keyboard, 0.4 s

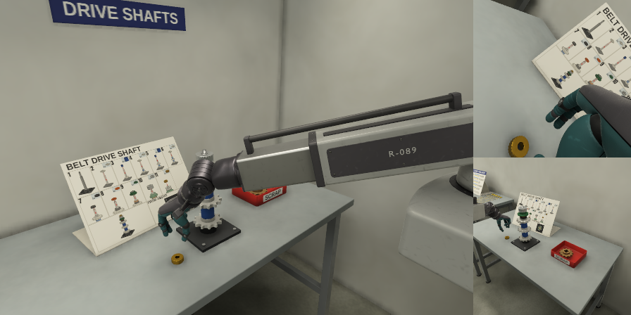R -178 465 684, 5 99 11, -87 -1 50, 46, tips 15 17 122, 24 78 123, 6 78 123, -8 31 78, -18 32 70. Base. Camera 560, 0 33 94, 100 1 0

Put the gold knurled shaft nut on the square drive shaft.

> f25 s1
